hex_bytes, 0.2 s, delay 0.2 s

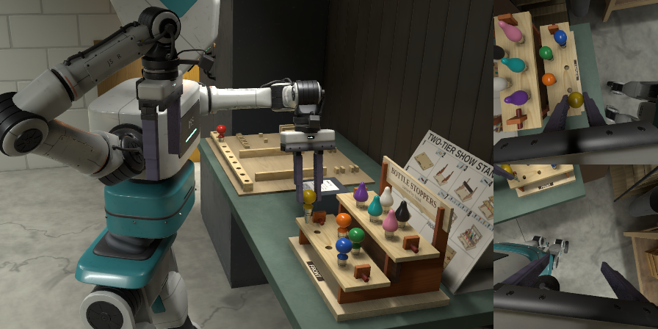R -153 414 1046, 0 100 0, -17 0 -99, 128. L 168 612 1312, 5 97 -24, -97 -1 -25, 36. Base. Camera 786, 1 37 93, 100 -2 0

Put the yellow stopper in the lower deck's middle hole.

8008008008008008000009AE7A08AB800800800FF8800800800
